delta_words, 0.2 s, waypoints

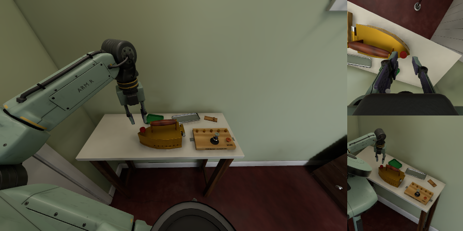R -149 328 357, 1 100 0, -92 1 -40, 36. Base. Camera 520, 0 66 75, 100 0 0

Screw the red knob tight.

R up 34 near 33 tipaway 0 open 24 B500500500
